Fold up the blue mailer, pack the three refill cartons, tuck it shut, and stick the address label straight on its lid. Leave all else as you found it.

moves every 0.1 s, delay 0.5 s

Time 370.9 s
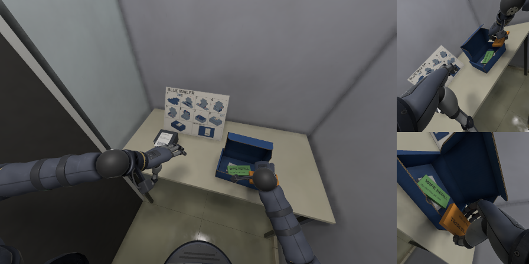C547 R570655329539592493519500598054t515513625i520582626m504582625r488576622l472578609e573633236 L472623322513599507434514426096t515534608i521373609m504372610r487372606l470377586e372571279

R503523522e504495516
R503524514e499498507
R502521507
R501515503
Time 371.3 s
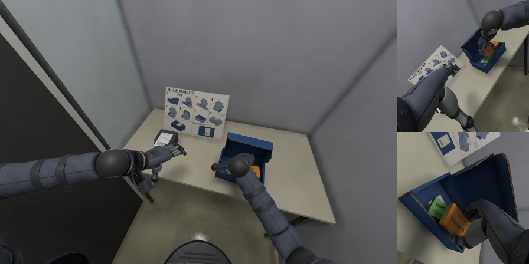C547 R555658342540591492520500598054t516513625i520582626m504582625r488576622l472578609e571631254 L472623322513599507434514426096t515534608i521373609m504372610r487372606l470377586e371571279

R500509500
hold
hold
hold
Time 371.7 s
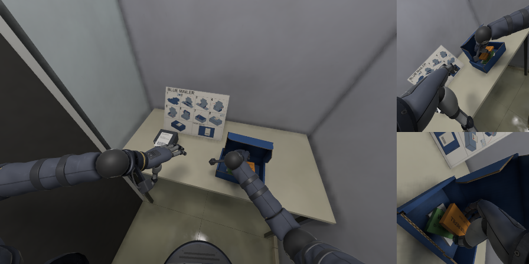C547 R555668352540591491521501598054t516513625i520582626m504582625r488576622l472578609e572629263 L472623322513599507434514426096t515534608i521373609m504372610r487372606l470377586e371571279

R500500500t500506500i500496500m500498500
Rt501500500i500499500m500499500
Rt500499500i500502500m500502500r500502500l500502500
Rt500498500i500503500m500503500r500503500l500503500
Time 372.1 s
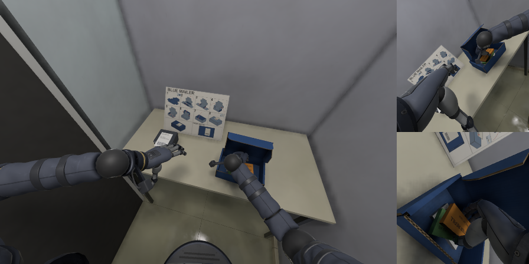C547 R555672353540591492520500598054t516513625i520582626m504582625r488576622l472578609e571629262 L472623322513599507434514426096t515534608i521373609m504372610r487372606l470377586e371571279

Rt500497500i500504500m500504500r500505500l500505500
Rt499493500i500506500m500506500r500511500l500510500
Ri500504500m500504500r500511500l500510499
Rt499496500
hold
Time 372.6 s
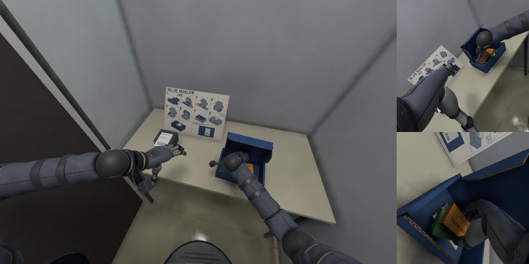C547 R555672353540591492520500598057t516511625i520582626m504583626r488576622l472578609e571629262 L472623322513599507434514426096t515534608i521373609m504372610r487372606l470377586e371571279

hold
hold
R500499500
R500495499
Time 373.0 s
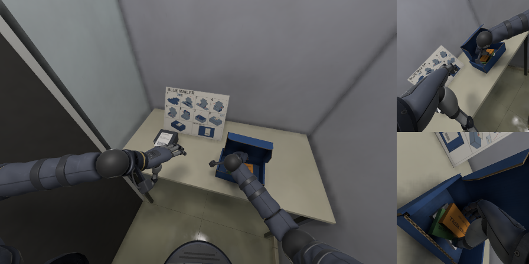C547 R555672353540591492520500598068t516505625i521588626m504588626r488586622l472589609e571629262 L472623322513599507434514426096t515534608i521373609m504372610r487372606l470377586e371571279

R500488498
R499481494
R498475488
R499474480
R502475471501500501500
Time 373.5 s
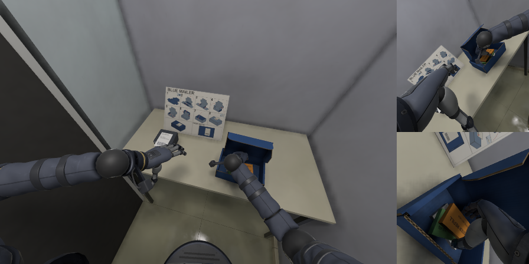C547 R555672353540591492520500598070t515504625i521589626m504589626r488589622l473587610e571629262 L472623322513599507434514426096t515534608i521373609m504372610r487372606l470377586e371571279

R510478466502500502500
R519480464503500504500e527499468
R526481467504500506500
R531482471506500508500
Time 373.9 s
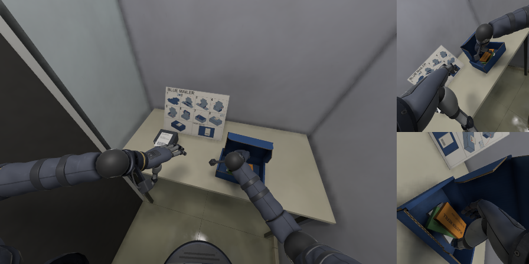C547 R555663349540591492520500598070t515504625i521589626m504589626r488589622l473587610e572629261 L472623322513599507434514426096t515534608i521373609m504372610r487372606l470377586e371571279

R528485477506500508500
R520489484504500506500
R511493492502500503500
R504497498
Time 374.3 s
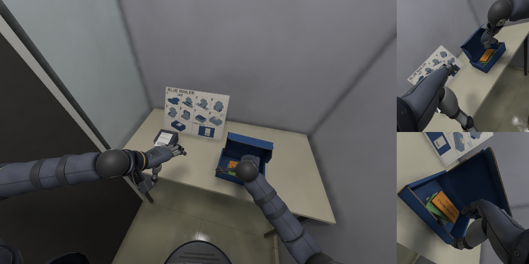C547 R560653334535593496520497598070t515504625i521589626m504589626r488589622l473587610e580630250 L472623322513599507434514426096t515534608i521373609m504372610r487372606l470377586e371571279

hold
hold
hold
R501493499500500501500t500507500i500494500m500492500r500492500l500495499
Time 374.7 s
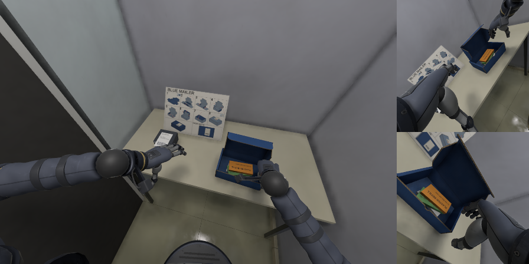C547 R570648326525597503520491598070t515504625i521589626m504589626r488589622l473587610e592626235 L472623322513599507434514426096t515534608i521373609m504372610r487372606l470377586e371571279

R503483498500500502500t500510500i500490500m500488500r500488500l500492499
R505470497501499504500t500510500i500490500m500488500r500488500
R507460497501499506500t500509500i500497500m500494500r500495500
R508454497500500507500t500503500i500496500r500497500l499499500e512493518
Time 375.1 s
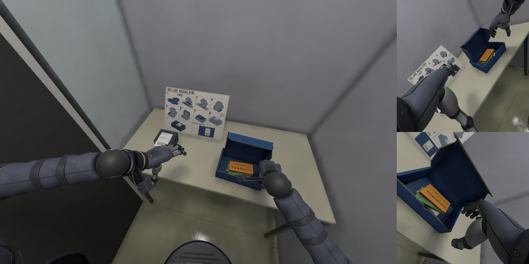C547 R571647325525597503520491598070t515504625i521589626m504589626r488589622l473587610e594625233 L472623322513599507434514426096t515534608i521373609m504372610r487372606l470377586e371571279

R508452499500500507500t500503500m500499500r500499500
R506457507499500507500t500501499i500496499
R502464517498501508500t500508498i500494499m500497499
R499474531497501508500t500501500i501500500m500500499
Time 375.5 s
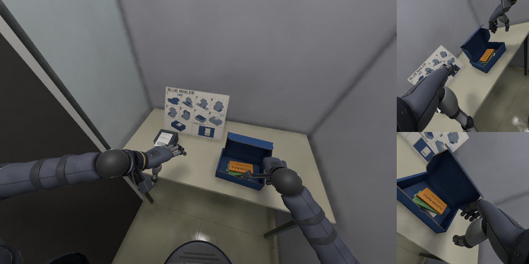C547 R572638324521598505520491598050t515514625i521579626m504577626r488578622l473579609e595624234 L472623322513599507434514426096t515534608i521373609m504372610r487372606l470377586e371571279

R497484543496502507500m500501500
R495492549494502506500
R495498550493502505500i500501500
R495502549493501503500
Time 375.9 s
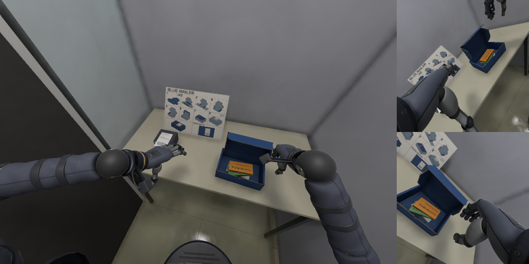C547 R574618326510599504521494598043t515517624i520575625m504576626r488576622l472579609e599622245 L472623322513599507434514426096t515534608i521373609m504372610r487372606l470377586e371571279

R493505547493501502500
R490508539495501501500
R486510529497501501500
R483512518498501500500
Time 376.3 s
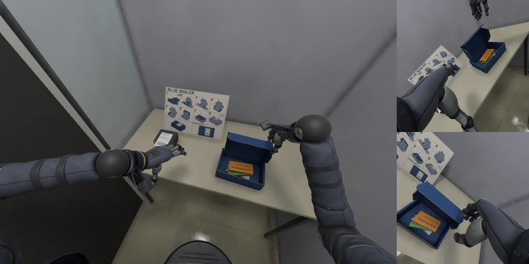C547 R573612344499600496524504597043t515518625i521576626m504576625r488576622l472579609e594618267 L472623322513599507434514426096t515534608i521373609m504372610r487372606l470377586e371571279

R482512510
R486510505
R490507503
hold
